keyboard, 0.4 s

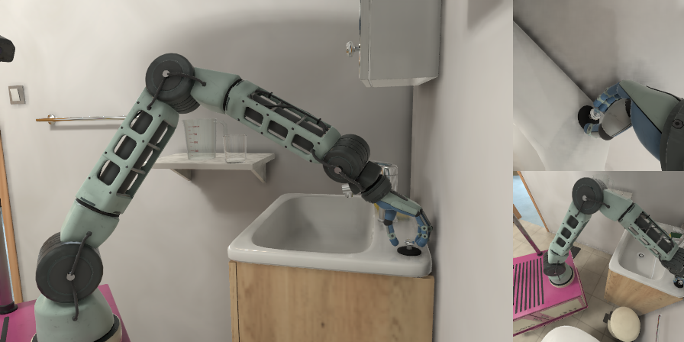R 307 286 804, 11 99 -1, 98 -11 -15, 33, tips 13 17 104, 18 62 105, 3 62 105, -10 63 102, -23 64 92. Camera 1153, -1 16 99, 100 3 0

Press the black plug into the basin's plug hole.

> x12 thumb 0 7 0 index 0 -7 1 middle 0 -6 0 ring 0 -8 0 little 0 -8 0
